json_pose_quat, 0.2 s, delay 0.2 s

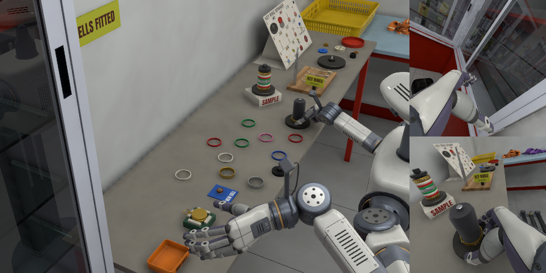R 542 -656 32, 73 -5 -69, -6 -100 1, 52, tips 15 0 124, 15 90 126, 6 43 74, -10 40 65, -22 39 59. L 379 483 431, 95 -1 -32, -1 -100 0, 96, tips 15 12 123, 21 -106 124, 4 -106 125, -13 -107 122, -28 -104 102. Base. Camera 7 1139 1127, 41 -73 -54, -87 -49 -1
{"right": {"position": [0.542, -0.656, 0.032], "rotation": [0.015, 0.918, -0.025, 0.396], "gripper": 0.052, "thumb": [0.015, 0.000, 0.124], "index": [0.015, 0.090, 0.126], "middle": [0.006, 0.043, 0.074], "ring": [-0.010, 0.040, 0.065], "little": [-0.022, 0.039, 0.059]}, "left": {"position": [0.379, 0.483, 0.431], "rotation": [0.003, 0.811, -0.006, 0.585], "gripper": 0.096, "thumb": [0.015, 0.012, 0.123], "index": [0.021, -0.106, 0.124], "middle": [0.004, -0.106, 0.125], "ring": [-0.013, -0.107, 0.122], "little": [-0.028, -0.104, 0.102]}, "base": [0.000, 0.000, 0.000]}

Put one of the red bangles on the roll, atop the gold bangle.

{"right": {"position": [0.497, -0.599, 0.053], "rotation": [0.015, 0.918, -0.025, 0.397], "gripper": 0.049, "thumb": [0.015, 0.004, 0.124], "index": [0.015, 0.091, 0.126], "middle": [0.006, 0.044, 0.074], "ring": [-0.010, 0.040, 0.066], "little": [-0.021, 0.039, 0.058]}, "left": {"position": [0.379, 0.484, 0.432]}}
